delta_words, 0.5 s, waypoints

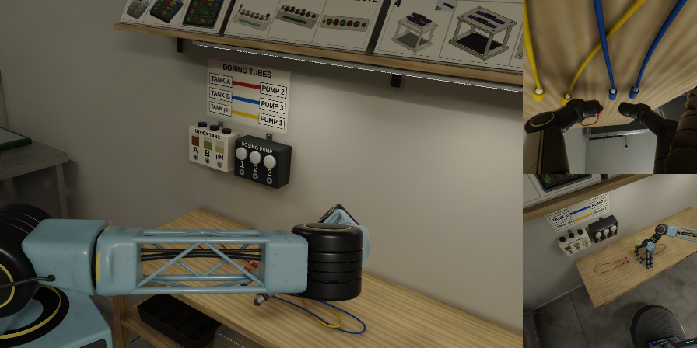R 67 780 1157, -58 78 25, -52 -12 -84, 27, tips 0 -27 158, 30 125 157, 0 24 160, -30 125 157. Base. Camera 1632, 2 37 93, 100 -5 0

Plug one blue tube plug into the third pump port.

R right 2 down 18 near 6 ccw 1 open 1t500500500i500500500m500500500r500500500 B500500500
